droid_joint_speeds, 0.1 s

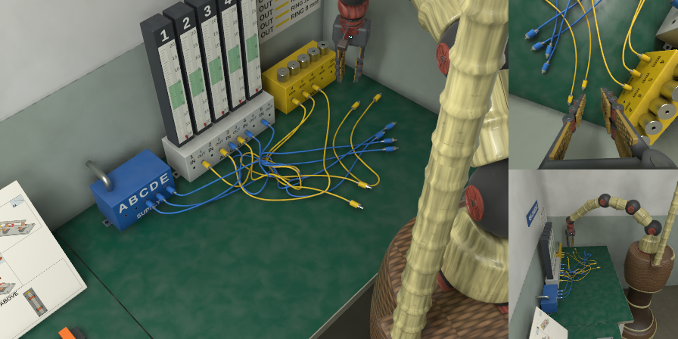R joints 10 54 21 55 -2 47 33, 792 -134 117, 5 -4 -100, 66 75 1, 32. Torso joints 330. Base. Camera -370 520 1186, 64 -19 -74, -35 -93 -6

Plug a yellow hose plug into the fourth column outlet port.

[0.07, -0.01, 0.06, 0.05, -0.04, -0.08, 0.78, 0.76, 0.000, 0.000, 0.000, 0.00]
